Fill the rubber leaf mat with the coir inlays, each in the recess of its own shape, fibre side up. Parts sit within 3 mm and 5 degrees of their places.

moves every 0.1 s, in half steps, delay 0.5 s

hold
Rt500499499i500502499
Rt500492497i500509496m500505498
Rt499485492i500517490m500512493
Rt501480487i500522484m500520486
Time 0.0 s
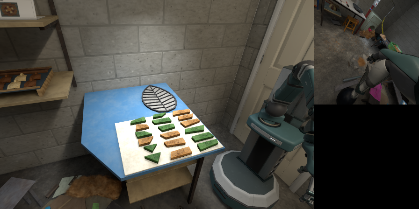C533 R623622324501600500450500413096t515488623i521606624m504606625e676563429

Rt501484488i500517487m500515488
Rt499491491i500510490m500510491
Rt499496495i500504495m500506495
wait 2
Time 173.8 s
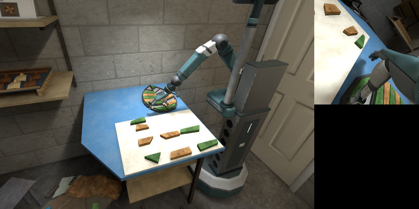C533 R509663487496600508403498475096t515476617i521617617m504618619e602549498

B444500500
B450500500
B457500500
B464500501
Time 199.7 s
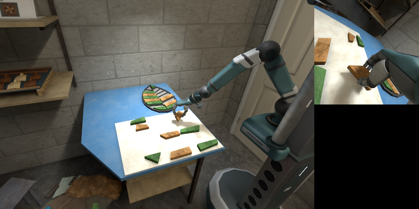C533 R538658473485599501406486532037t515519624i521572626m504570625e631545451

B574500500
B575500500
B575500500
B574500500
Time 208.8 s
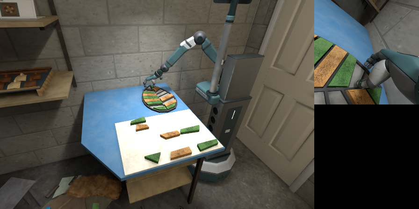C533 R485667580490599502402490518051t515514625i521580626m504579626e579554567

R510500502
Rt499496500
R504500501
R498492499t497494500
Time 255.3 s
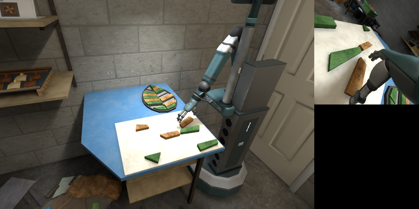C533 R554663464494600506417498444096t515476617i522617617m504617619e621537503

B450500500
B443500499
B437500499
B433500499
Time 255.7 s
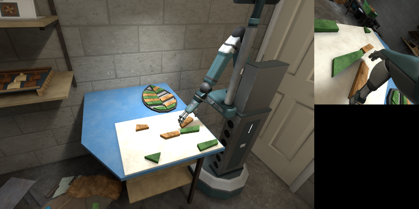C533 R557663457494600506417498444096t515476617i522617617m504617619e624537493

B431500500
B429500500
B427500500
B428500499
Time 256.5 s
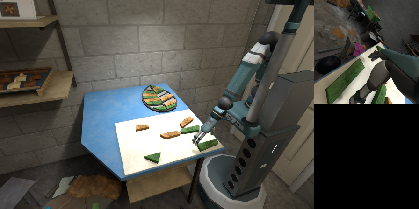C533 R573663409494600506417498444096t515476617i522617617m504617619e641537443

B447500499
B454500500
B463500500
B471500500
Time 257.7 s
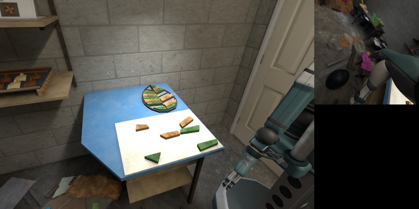C533 R591663354494600506417498444096t515476617i522617617m504617619e658537392

R436498565497526498500t500512506i500488507m500488506
R423498586497532498500i499487505m500488503
R418496604497534498500t500511502i499489502m500489501
R420496615498536499500t500511502i500489501m500488500
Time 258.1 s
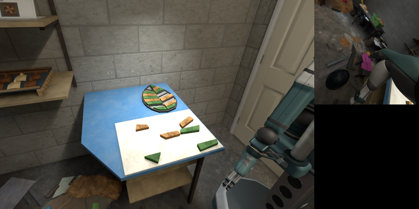C533 R591663354494600506417498444096t515476617i522617617m504617619e657537393

R427496622497536501500i500489500m500488500
R434498627497536501500t500510500i500489500m500489500
R440498631497536501500t500511500i500496500m500495500
R448498634497536501500i500496500m500496500
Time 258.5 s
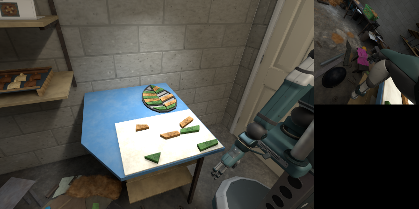C533 R577663368497600504408499462096t515489623i521602625m505602625e652539397

R459496637497534501500t500499500i500498500
R466498640497534501500t500502500i500494500m500496500
R476498644497534501500t500500499i500501500m499500500
R483498644497534501500t500505500i500499500m500499500
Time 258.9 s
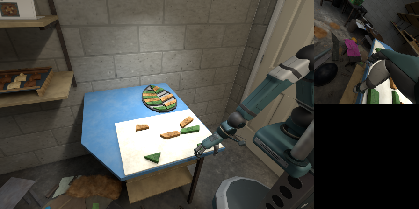C533 R563662392499600502401499487070t515502625i521587626m505587625e645541405

R490496644497532501500t500499500
R498498643497532501500t500501500i500500499m500501500
R506498635497530501500i500501500m500501500
R509498623497528501500i500501500
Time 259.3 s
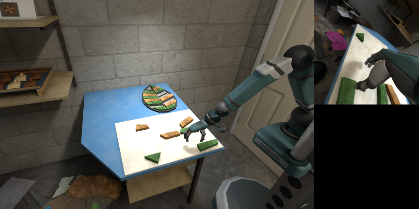C533 R554662419499600500401499512062t515507625i521583626m505584625e641544415

R512498598499522502500
R512498574500514500500
R509500543500508500500
hold
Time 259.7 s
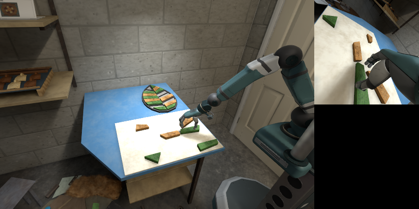C533 R552662447499600497406500534060t515508625i521584625m504584625e640546425

hold
hold
hold
R502508497
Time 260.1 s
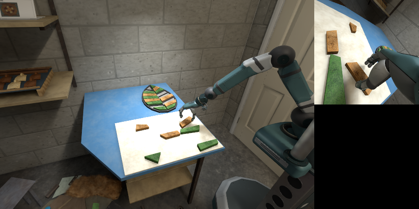C533 R554661465498600496412500547060t515509624i521585625m504585625e640548431

R503518495
R504526498
R503528499
R501526498
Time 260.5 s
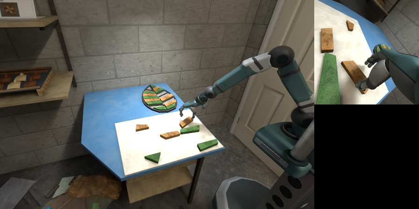C533 R554661466498600496412500548060t515509624i521585625m504585625e640548431

R501520498
R500510500502500501500
hold
hold
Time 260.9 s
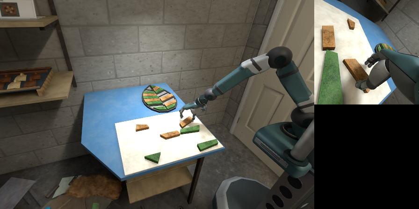C533 R555666466498600496412500548060t515509624i521585625m504585625e638550432

R500500500500500500500t500506500i500494500m500494500
Rt500512500i500488500m500488500
Rt500512500i500488500m500488500
Rt500511500i500488500m500488500
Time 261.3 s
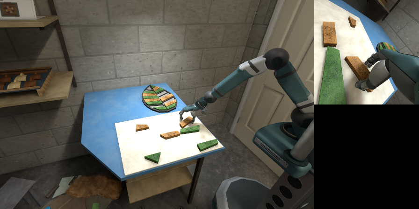C533 R555669465498600496412500548060t515509624i521585625m504585625e637551432

Rt500499500i500497500m500496500
Rt500502499i500497499m500501499
Rt501507498i500495498
Rt501511498m500500499
Rt501509499i500494499
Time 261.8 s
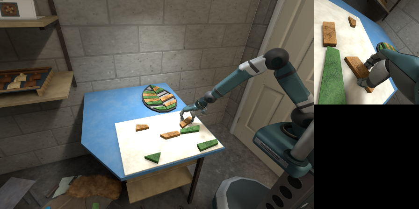C533 R555669465498600496412500548040t515519625i521575626m504573626e637551432

Rt501510499i500492499m500497500
Rt501509499
Rt501510499i499491499m500497500
hold
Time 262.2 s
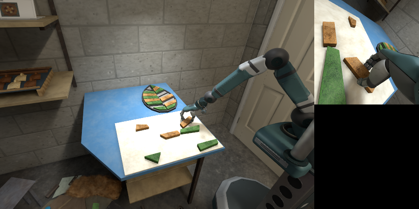C533 R555669465498600496412500548038t515519624i521573625m504572625e637551432

R500496500
R500478500
R499460502
R489454516502502504500
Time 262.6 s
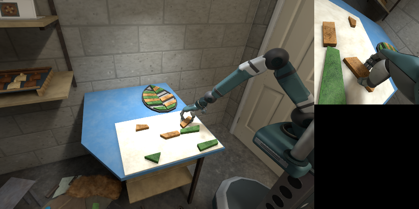C533 R555669465498600496412500548037t515520624i522573625m504571625e637551432

R478458536504504508500
R466474556506506512500
R462486569509508516500
R468496560508506513500
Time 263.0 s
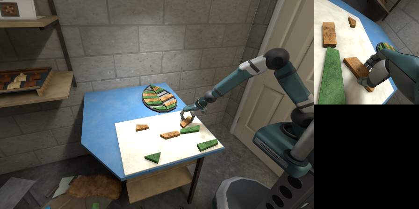C533 R555666465498600496412500548037t515520625i521573626m504571625e639549431

R479496541506504509500
R491498523
Rt502510498
hold
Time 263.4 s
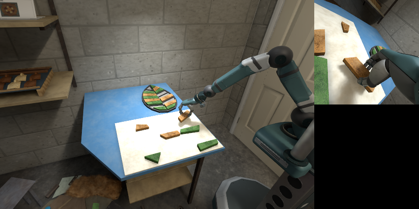C533 R549659474491600500414492550037t515520625i521573626m504571625e639550434

hold
hold
B505500500
B515500500
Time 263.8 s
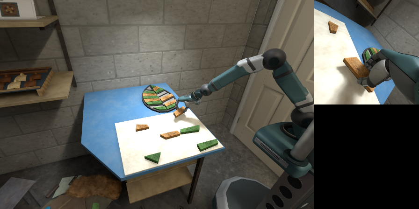C533 R545658482486599503416486552037t515520625i521573626m504571625e637552436

B526500500
B536500500
B545500500
B553500500
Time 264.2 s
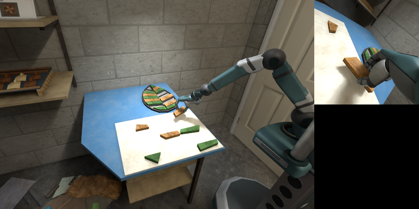C533 R545658482486599503416486552037t515520624i521573626m504571625e637552437

B560500500
B565500500
B569500501
B570500501
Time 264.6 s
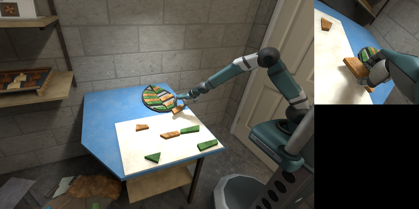C533 R542658493486599504416486552037t515520624i521573626m504571625e633552450

B570500500
B568500500
B565500500
B560500501
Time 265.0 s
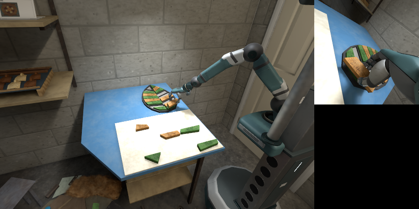C533 R533658517486599503416486552037t515520624i521573626m504571625e624552475

B554500500
B546500500
B536500500
B526500500
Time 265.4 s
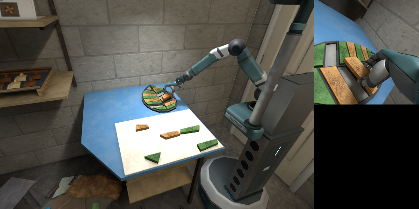C533 R524658545486599503416486552037t515520624i521573626m504571625e615552502

B516500500
R501498498
Rm500497498
hold
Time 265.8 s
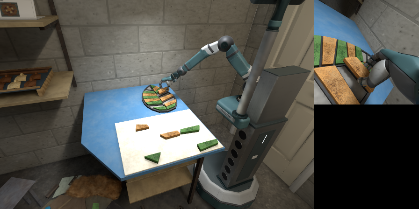C533 R517659565486599503416486552037t515520624i521573626m504571625e609552521

hold
hold
hold
R502508497
